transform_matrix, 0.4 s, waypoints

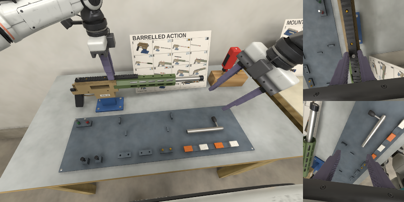R 399 -265 1023, 16 34 -92, -90 -32 -28, 66. L 580 116 1004, 0 0 -100, 100 1 0, 22. Base. Head -6 51. Camera 146 -8 1345, 63 -7 -78, -10 -99 0
right matrix: 0.394 -0.905 0.161 0.399 -0.882 -0.323 0.344 -0.265 -0.260 -0.277 -0.925 1.023; gripper: 0.066
left matrix: -0.007 1.000 0.000 0.580 1.000 0.007 -0.002 0.116 -0.002 0.000 -1.000 1.004; gripper: 0.022
base: 0.000 0.000 0.000
head: -0.103 0.888

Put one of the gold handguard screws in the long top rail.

right matrix: 0.388 -0.907 0.162 0.400 -0.885 -0.317 0.342 -0.264 -0.259 -0.276 -0.926 1.023
left matrix: -0.001 1.000 0.002 0.558 1.000 0.001 0.001 0.103 0.001 0.002 -1.000 1.019
